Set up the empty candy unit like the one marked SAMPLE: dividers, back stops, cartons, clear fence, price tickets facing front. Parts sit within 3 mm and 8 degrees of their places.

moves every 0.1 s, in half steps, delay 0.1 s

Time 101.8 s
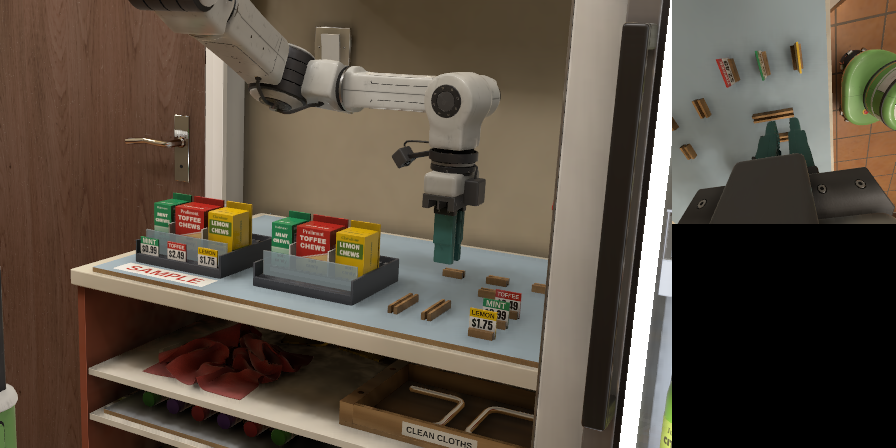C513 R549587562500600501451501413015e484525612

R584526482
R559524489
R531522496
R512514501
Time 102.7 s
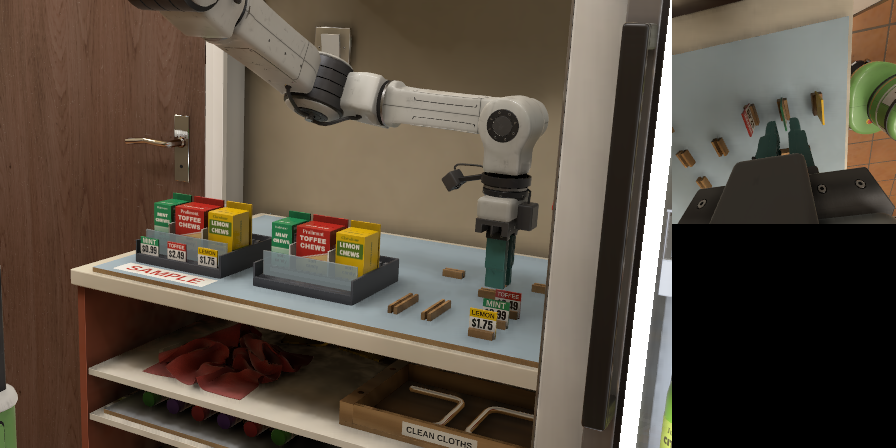C513 R562593559500600501451501413015e494527605

R500518500e499502498
R500530500e498508496
R500534500e497512495
R499532498
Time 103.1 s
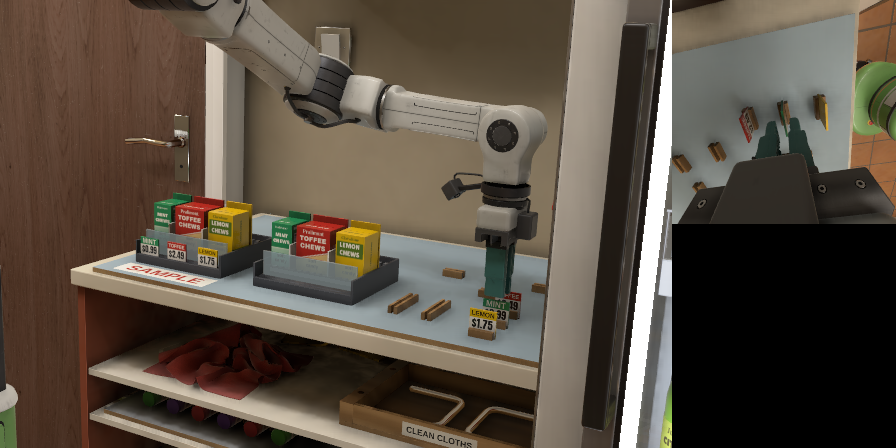C513 R562599559500600501451501413015e494529604

R500522500
R500512500
hold
hold
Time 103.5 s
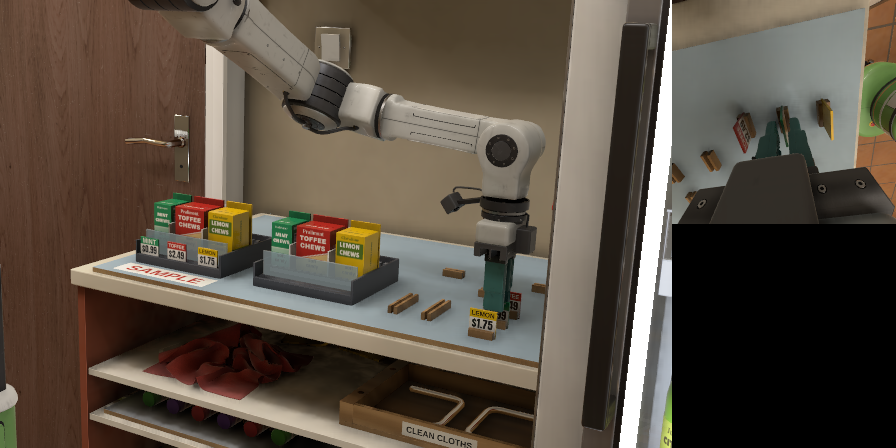C513 R562602559500600501451501413015e494530604

R500498500500500500484
hold
hold
hold
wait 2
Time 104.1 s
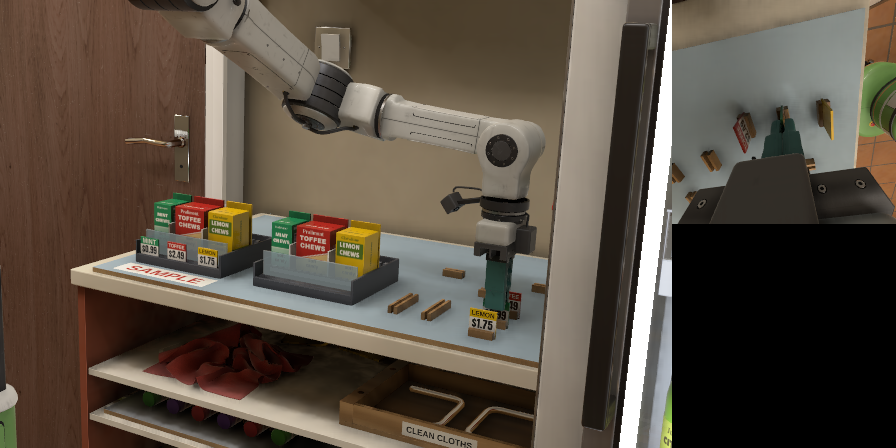C513 R562602559500600501451501413002e494530604

hold
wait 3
R500482500
R496460502
R483432506
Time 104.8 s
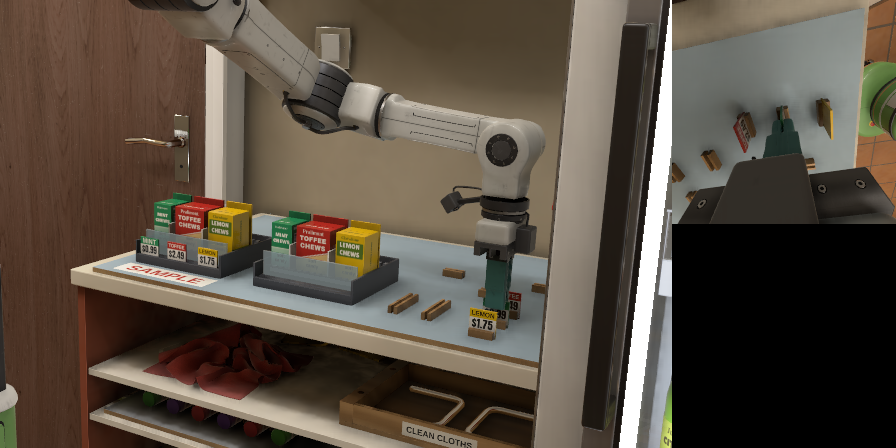C513 R562599559500600501451501413002e494529605

R465418515
R441424526500500500500e453466545
R423440534500500500500e433470550
R411458540e416480547
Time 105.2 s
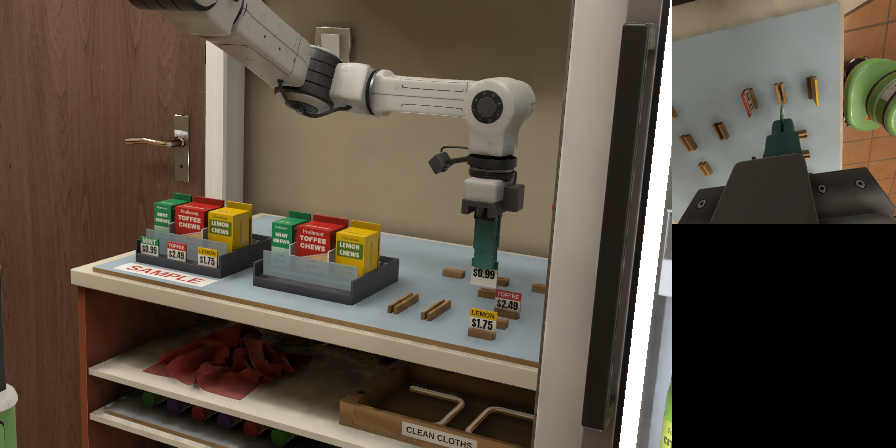C513 R553584563501600501451501413002e484522613

R404468541503500501500e407484542
R401478543e402486536
R401482543e395486530
R400488546e388486525
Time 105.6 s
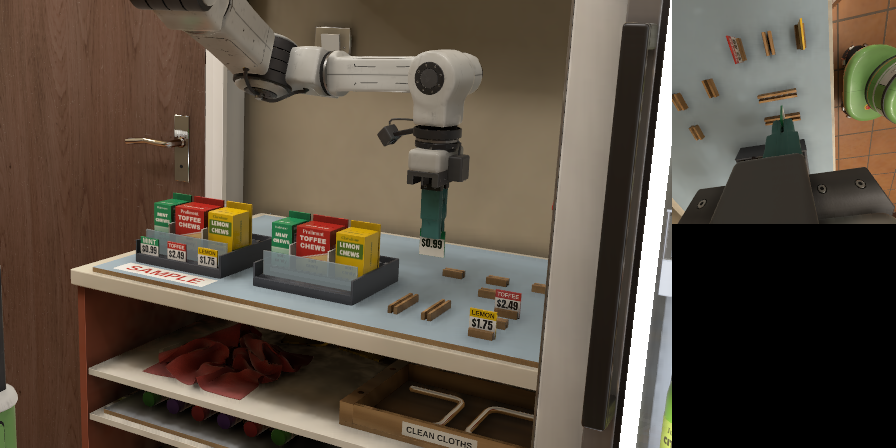C513 R533578572501600502451503413002e464519621

R402490545502500499500e383484516
R401494543e380482508
R401496543
R401500543501500502500
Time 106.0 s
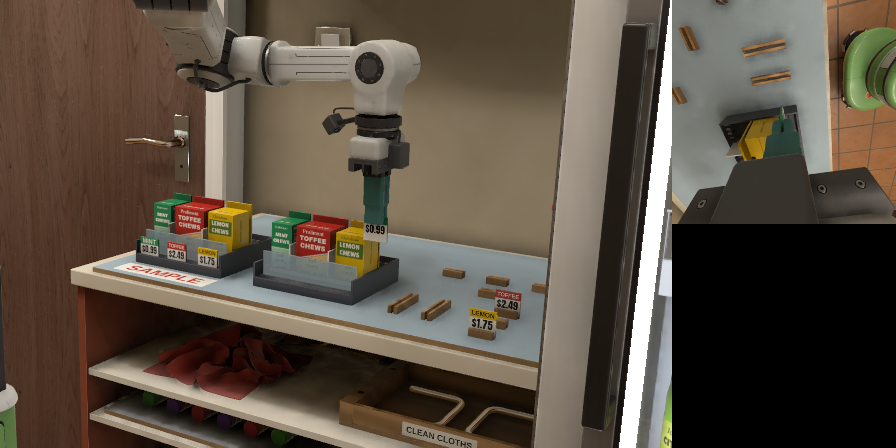C513 R512576581502600503451504413002e438516623

R401504543503500501500
R402510545
R403518544
R409532541502500499500e384476451
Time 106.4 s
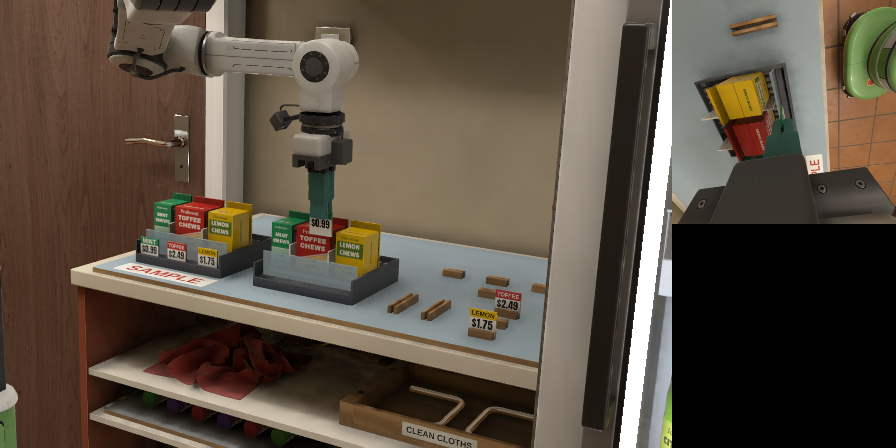C513 R492577590502600504451505413002e410511617

R417548535
R441564526
R468572515
R487558506
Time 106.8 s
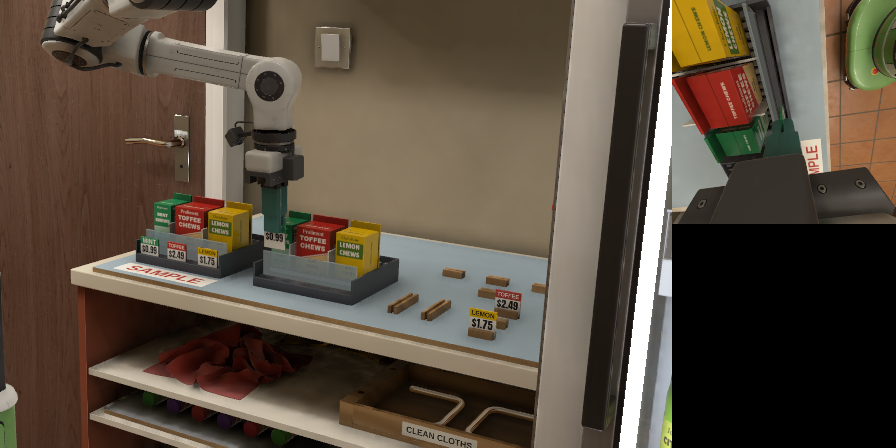C513 R477589597503600505451505413002e396511608

R496538500
R499518498
hold
hold
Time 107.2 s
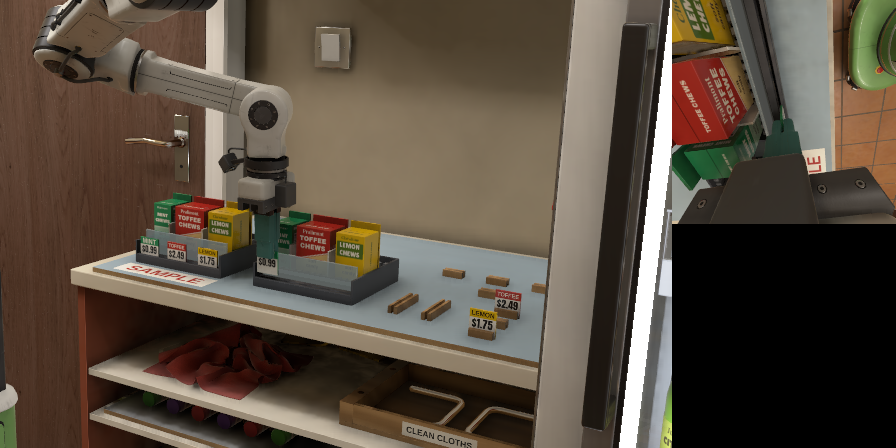C513 R476596597503600505451506413002e396514607

hold
R501498502
R504498505
R504500505
R504502503
R500504500
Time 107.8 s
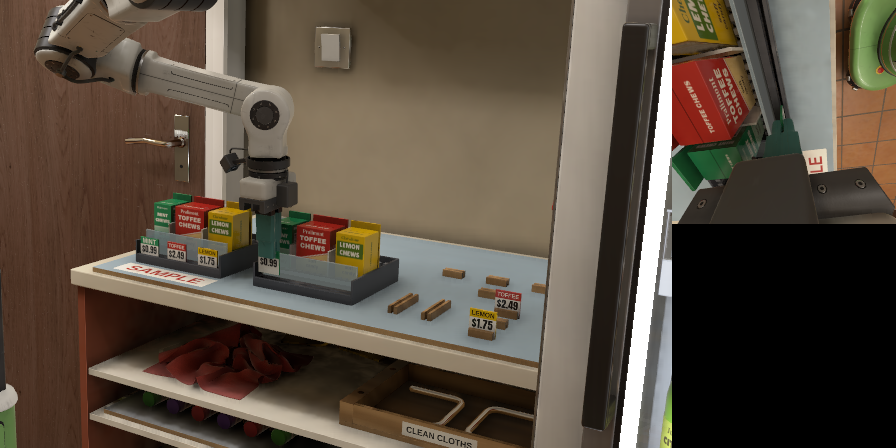C513 R476596598502600505451505413002e396514608

R500508500
R500512500
R500512500
R499510498
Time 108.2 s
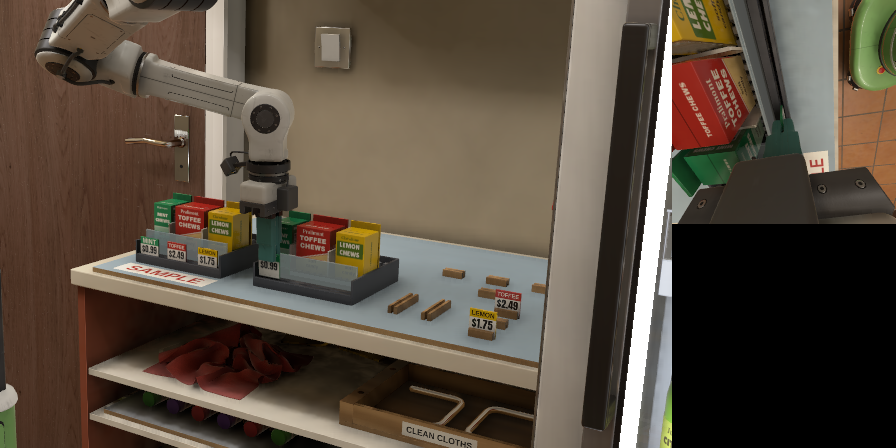C513 R476598598502600505451505413002e397515607

R500510500
R500512500
hold
hold
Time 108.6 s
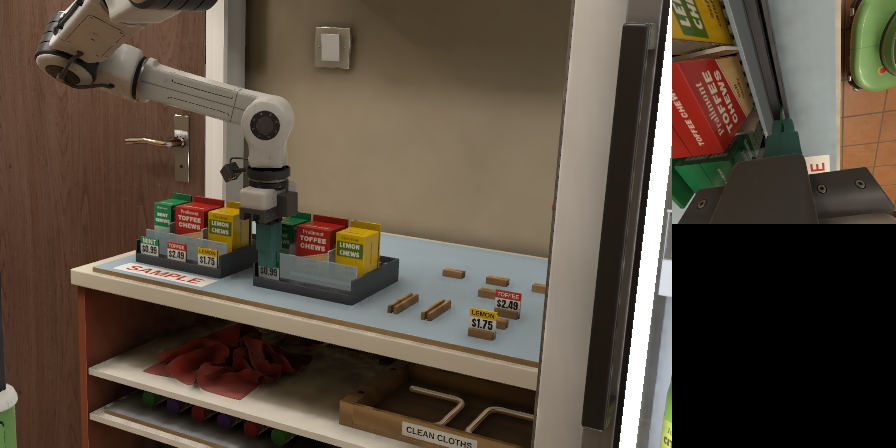C513 R476600598502600505451506413002e397516607

hold
R500500500500500500510
R500500500500500500506
hold
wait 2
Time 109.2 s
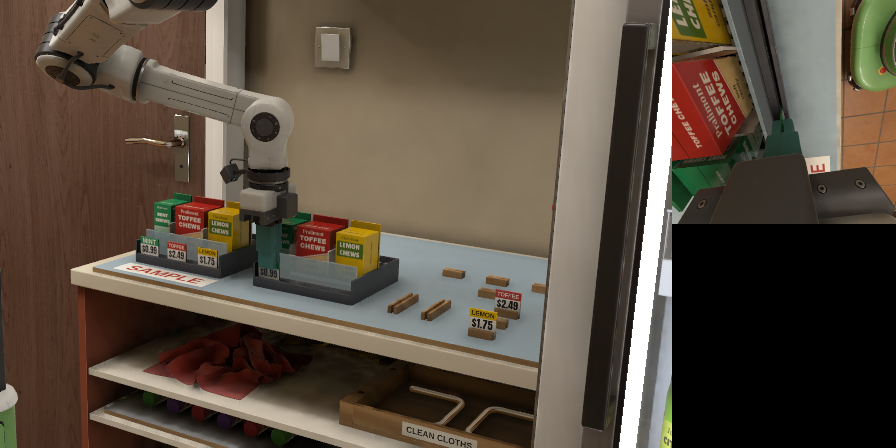C513 R476600598503600505451506413005e397517607

hold
hold
hold
R500482500
R500458500
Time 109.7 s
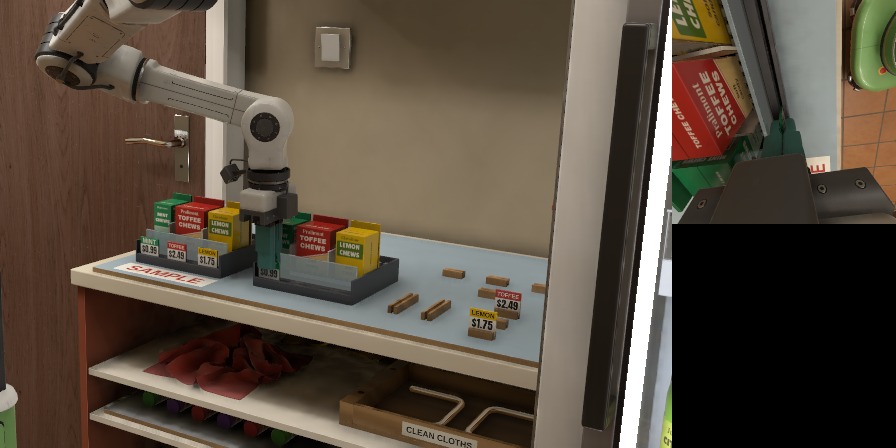C513 R476599598503600505451506413005e397516607

R502428499
R507410497500500500510
R531412490
R558430481
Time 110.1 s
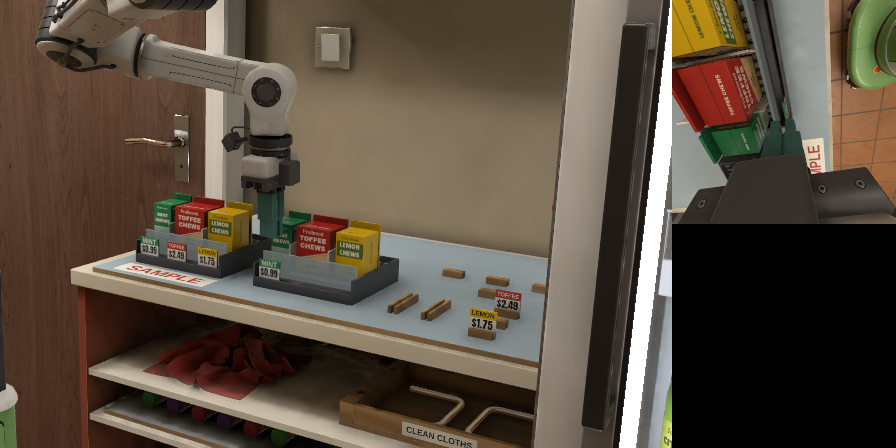C513 R479583597503600505451506413008e398508611

R582456476498500501500
R597476471
R603494469498500501500e628522545
R604504468498500501500
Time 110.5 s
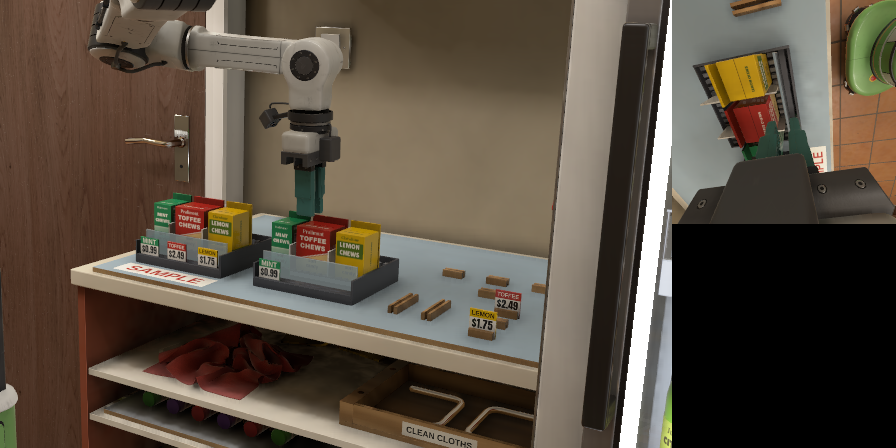C513 R498576592502600504451505413015e420511621

R603510469
R603514469498500501500
R601518470
R601520470
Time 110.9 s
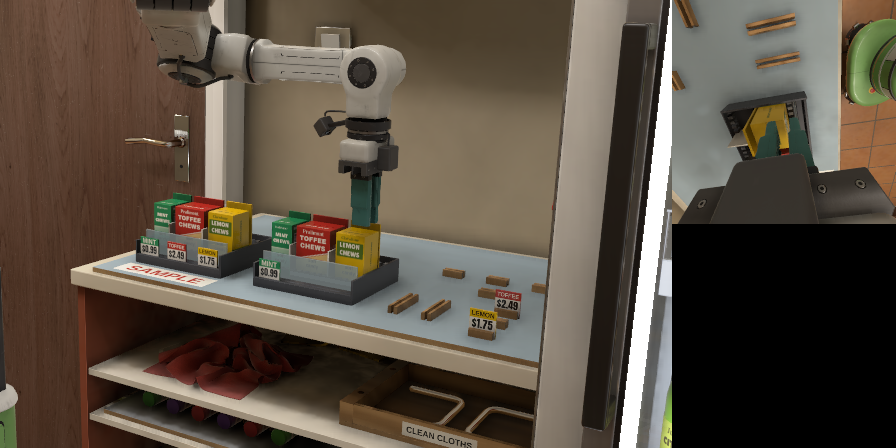C513 R519579585501600503451503413015e446517623

R602520471499500498500e607520487
R602522471497500499500e605512483
R601522470
R601522470
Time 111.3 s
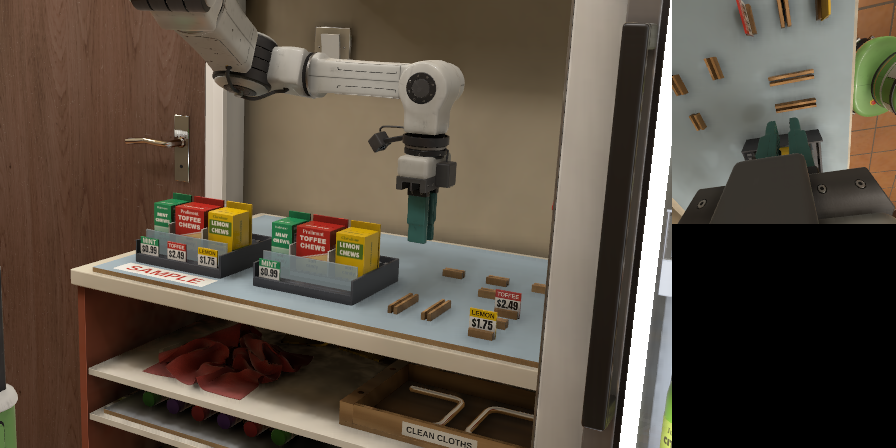C513 R541584579500600501451501413015e469520620

R601520470
R600522472498500501500
R592524474e584504458
R580524477e570500462
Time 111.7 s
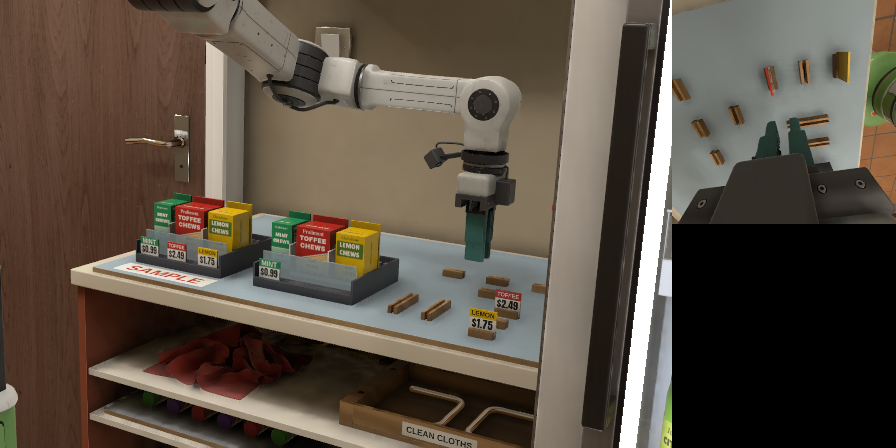C513 R561589573499600500451500413015e489523611

R555522485
R528522493
R509512500
hold
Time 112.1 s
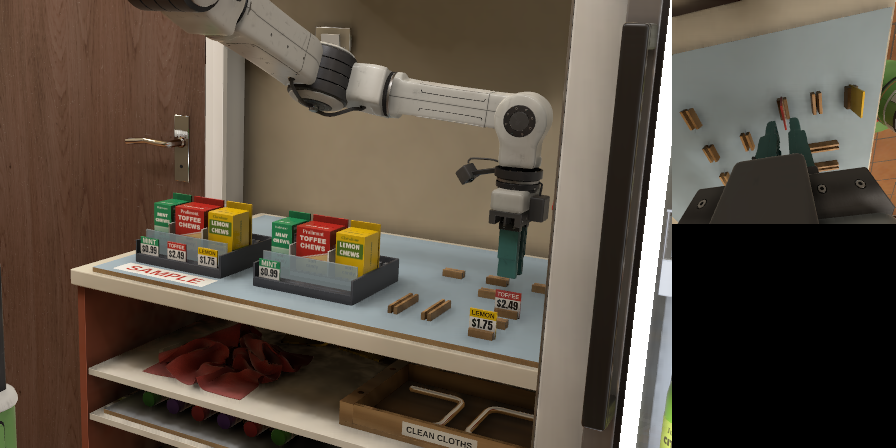C513 R569593571500600500451500413015e495524607

R500500500
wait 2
R500512500
R500524500
R500534500
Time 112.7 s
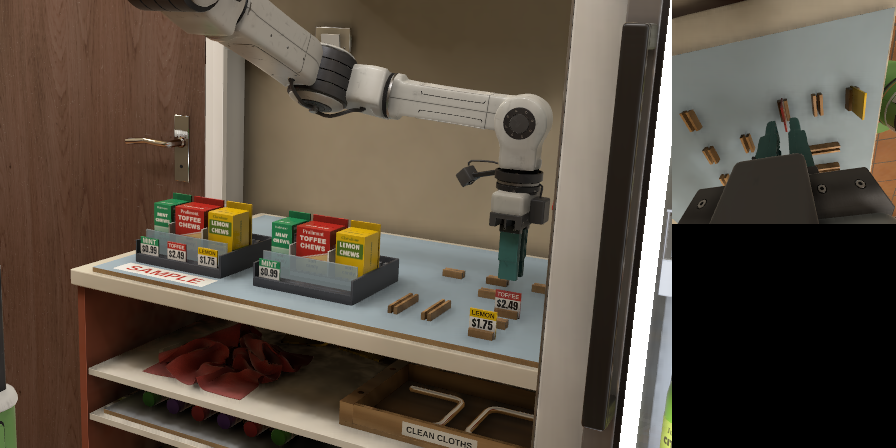C513 R569595571500600501451500413015e495525606

R500534500
R498528501
R498518501
hold
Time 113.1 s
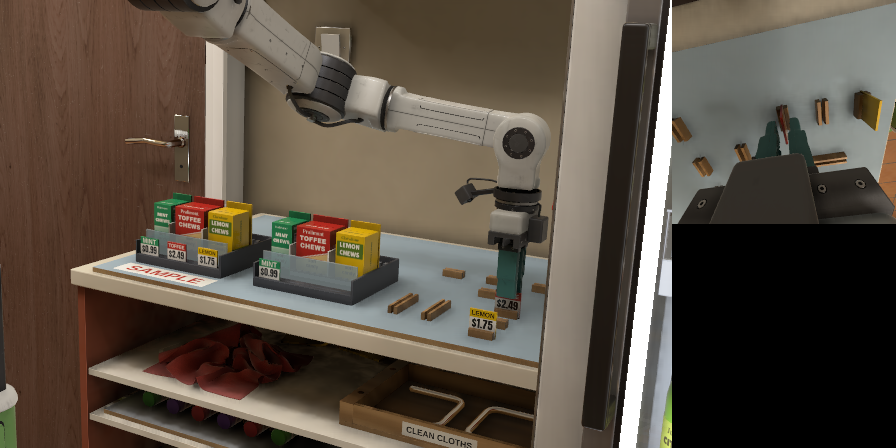C513 R569601571500600501451500413015e495528605

hold
R500498500500500500484
hold
hold
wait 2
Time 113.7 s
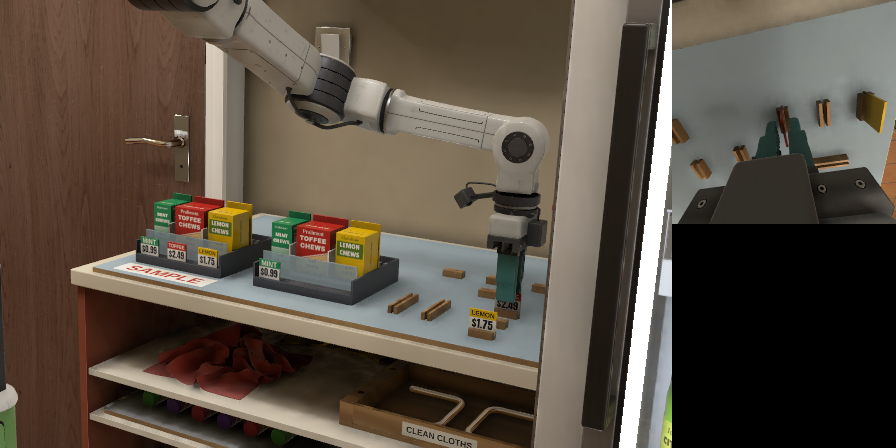C513 R569602571500600501451500413015e495528605

hold
hold
hold
hold
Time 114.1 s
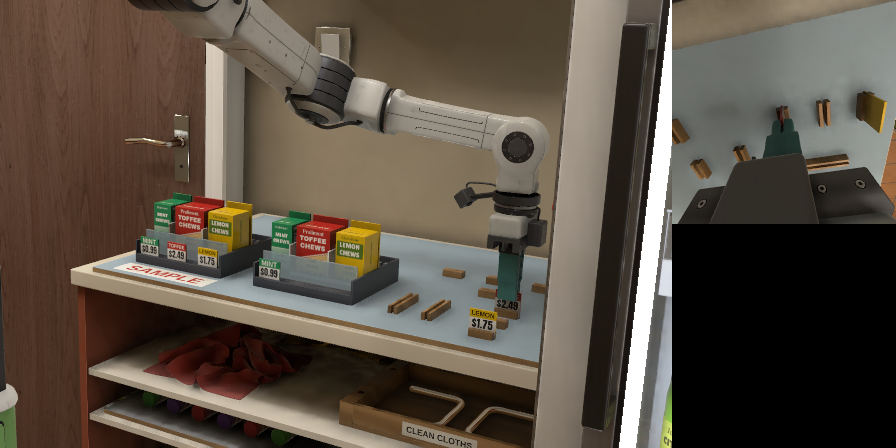C513 R569602571500600501451500413002e495528605

hold
R500480500
R499458498
R493430499e497464521
R479418499e489460528
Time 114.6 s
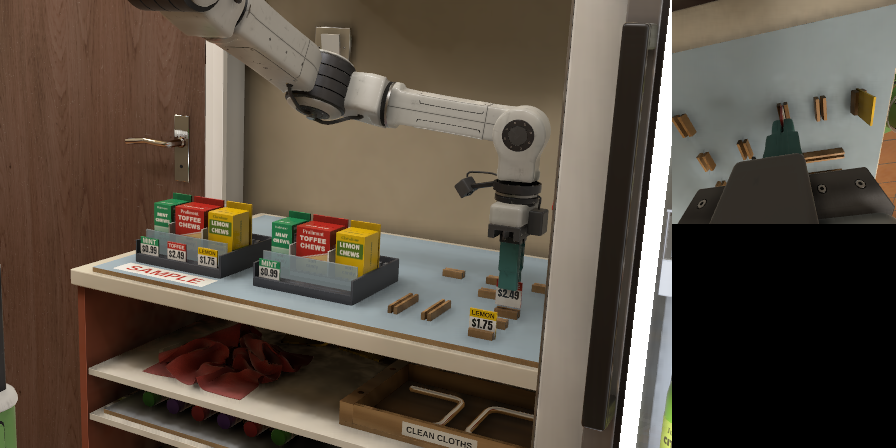C513 R568594571500600501451501413002e494524607

R449432500e464472535
R416458500500500500500e437490539
R397478503e419502539
R393488504502500499500e413504535
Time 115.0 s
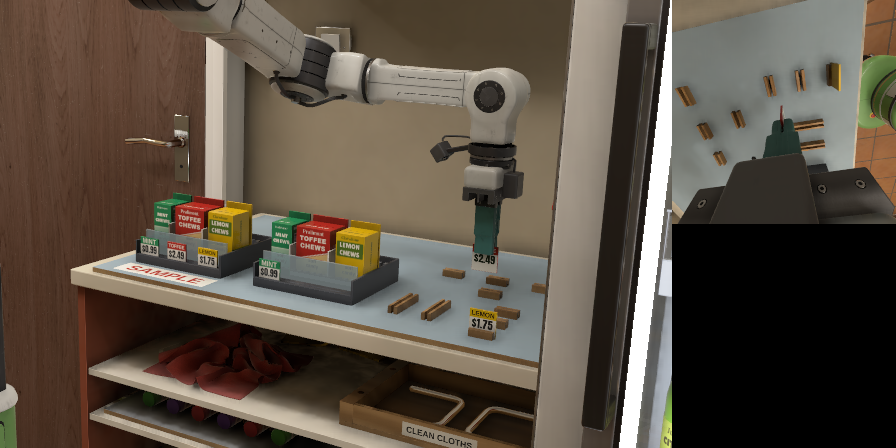C513 R553583571501600501451501413002e483521615

R393494509e411500531
R393494513
R393494518501500502500
R395492521503500501500
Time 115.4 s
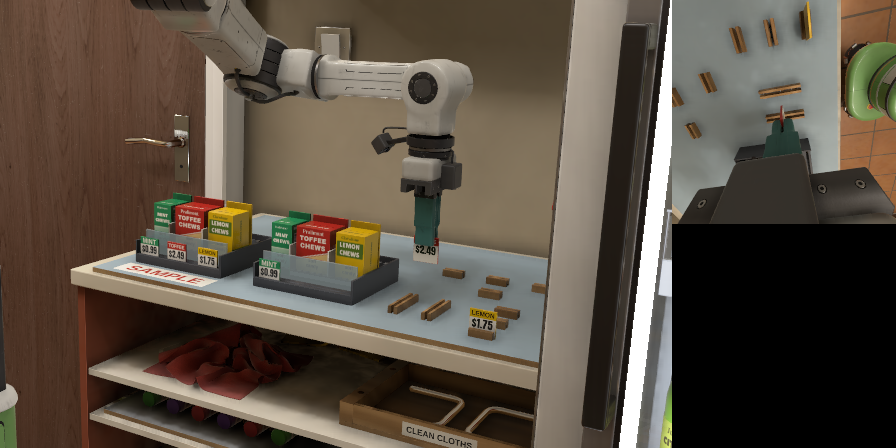C513 R531582574502600502451503413002e463521621

R396492528
R397494531
R399496535502500499500e380474504
R401500538
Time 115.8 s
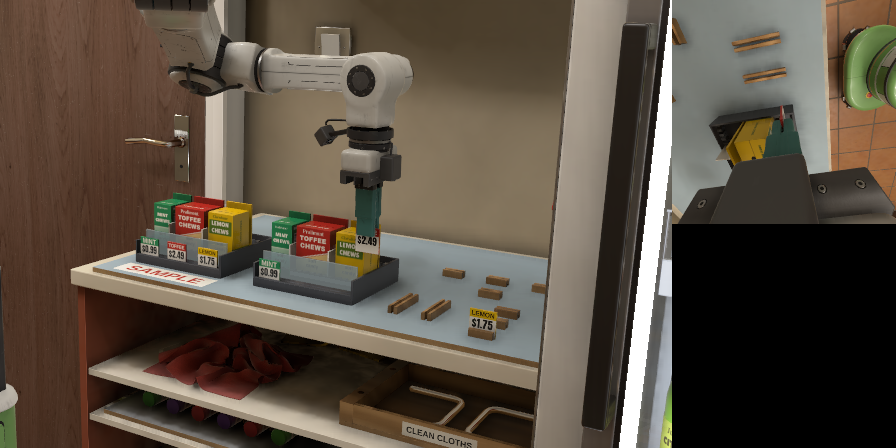C513 R510580580502600504451504413002e439518623

R405514543
R412532542501500502500
R432554535
R457566525
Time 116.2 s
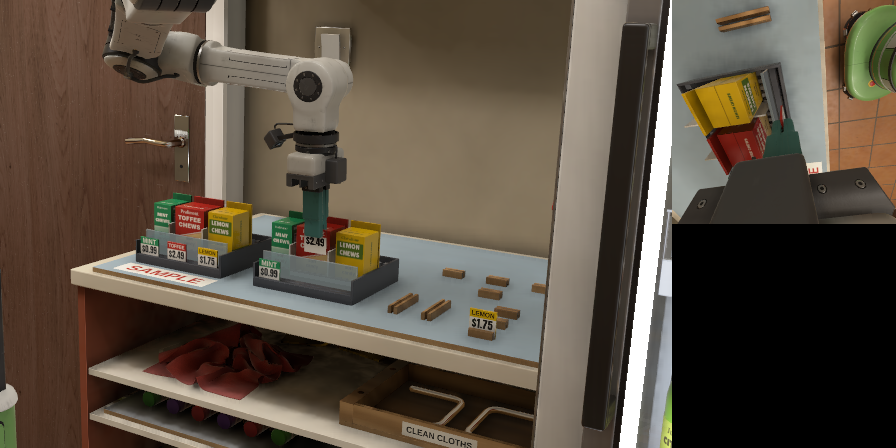C513 R492587588502600504451505413002e415514618

R477558513
R491540504502500499500
R498520501
hold
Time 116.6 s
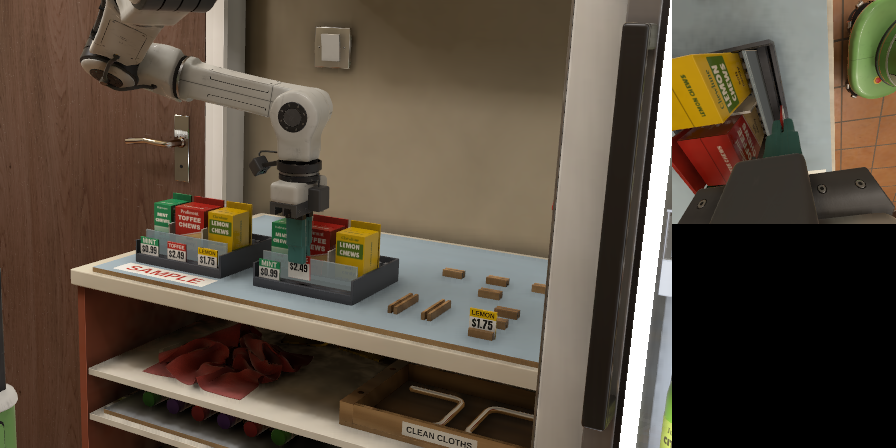C513 R489596590502600505451506413002e412518615

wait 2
R501498502
R502498504
R504500503
R503502501
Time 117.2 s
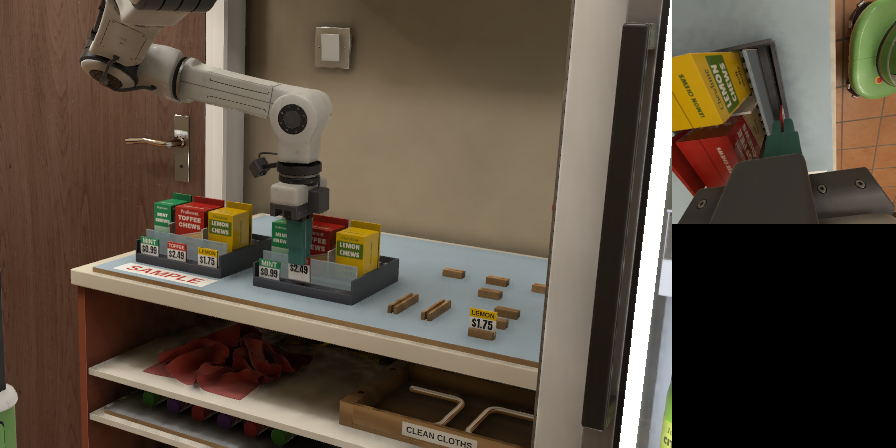C513 R489596591502600505451506413002e412518615

R500506500
R500508500
R500510500
R500512500
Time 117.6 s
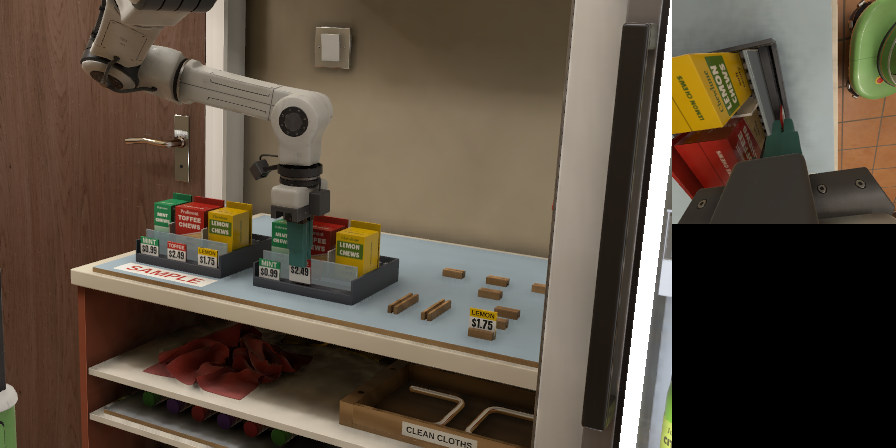C513 R489597591503600505451506413002e412518615

R500512500
R500510500
R500510500
hold
